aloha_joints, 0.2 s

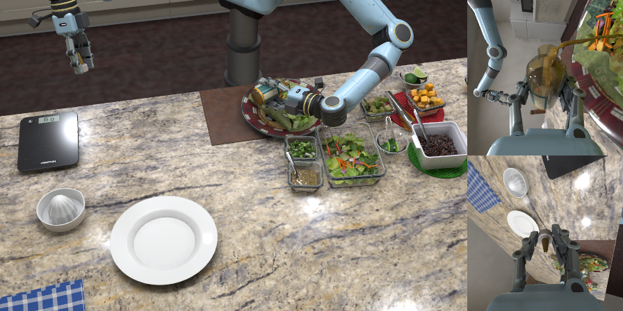R joints 74 -11 52 15 -108 -99, 678 -50 1207, 22 35 -91, -85 -38 -35, 26. L joints -12 55 100 134 -83 -5, 315 275 1030, -3 -98 -18, -1 18 -98, 49. Torso joints 525. Camera 1458 943 2192, -56 -38 -74, -56 83 0
[-0.208, 0.956, 1.748, 2.331, -1.441, -0.083, 0.47, 1.289, -0.199, 0.911, 0.263, -1.883, -1.734, 0.25, 0.525]

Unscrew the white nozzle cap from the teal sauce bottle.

[-0.208, 0.956, 1.749, 2.331, -1.441, -0.083, 0.42, 1.288, -0.198, 0.911, 0.263, -1.884, -1.734, 0.00, 0.525]
